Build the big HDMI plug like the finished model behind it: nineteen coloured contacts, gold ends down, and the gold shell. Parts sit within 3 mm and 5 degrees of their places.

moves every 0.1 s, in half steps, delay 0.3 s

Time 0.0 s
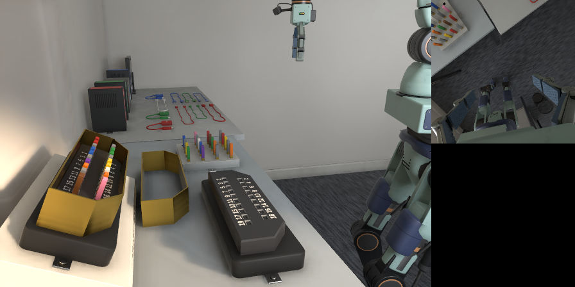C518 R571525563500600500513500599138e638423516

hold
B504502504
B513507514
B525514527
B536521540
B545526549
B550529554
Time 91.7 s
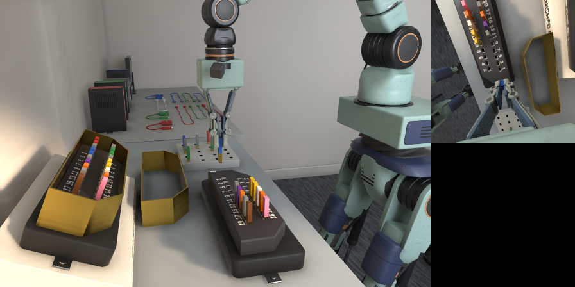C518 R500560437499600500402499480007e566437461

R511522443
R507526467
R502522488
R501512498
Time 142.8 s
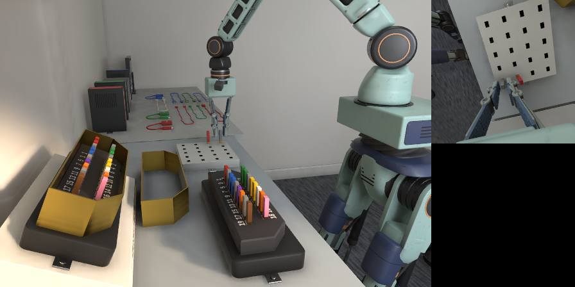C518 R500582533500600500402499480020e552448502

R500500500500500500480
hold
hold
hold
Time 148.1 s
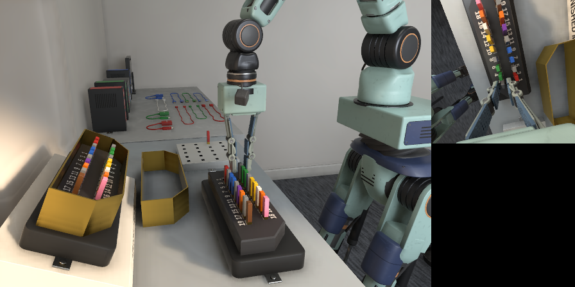C518 R510571433499600499402499480020e566438456

R482472589
R480494601
R479504603
R479506603
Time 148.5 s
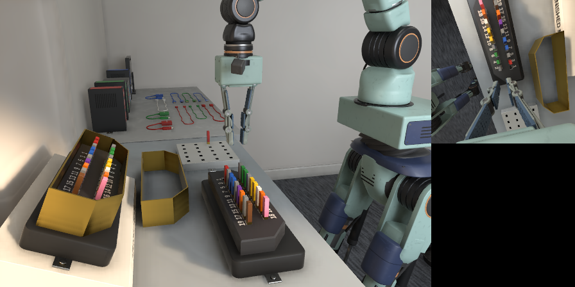C518 R508558443499600499402499480020e573432463

R479506603e486504527
R482506602e485506524
R482506602
R478506605
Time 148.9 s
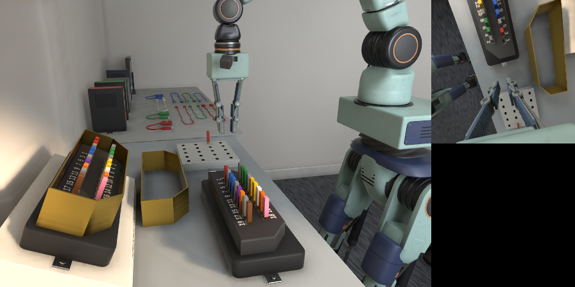C518 R504558463499600499402499480020e571432472

R479506603
R480506601
R479504603
R480506601
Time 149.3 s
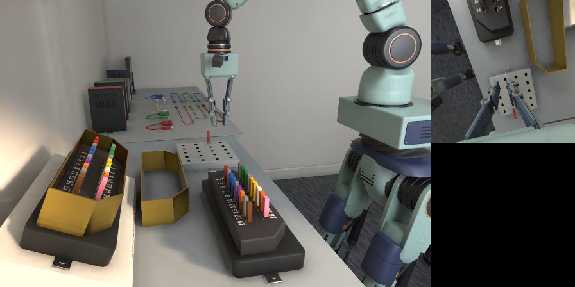C518 R499560489500600499402499480020e567434478

R479508603
R480514599
R482526595
R486548571
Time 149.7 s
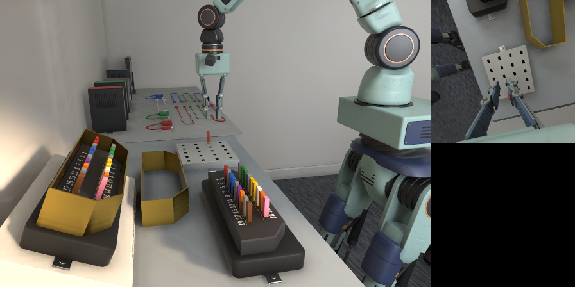C518 R494561509500600499402500480020e561437488

R491564544e463536521
R495564520
R499558504
R500548500
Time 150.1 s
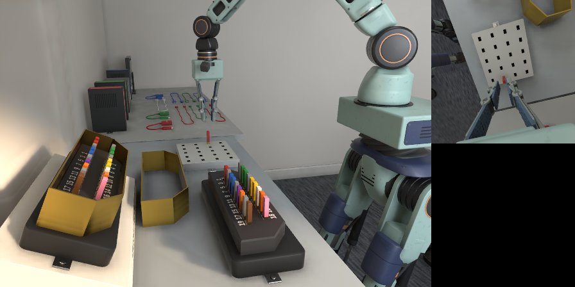C518 R490569529500600499402500480020e554445498

R501536498
R501522498
hold
hold
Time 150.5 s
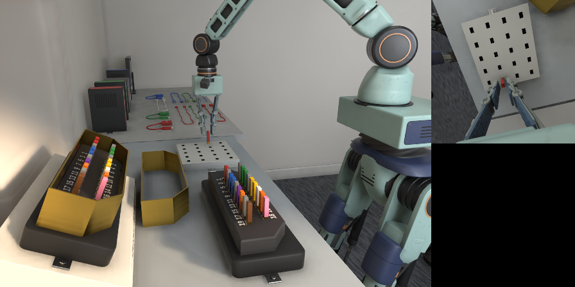C518 R490580531500600500402500480020e548451500

hold
R500500500500500500480
hold
hold
hold
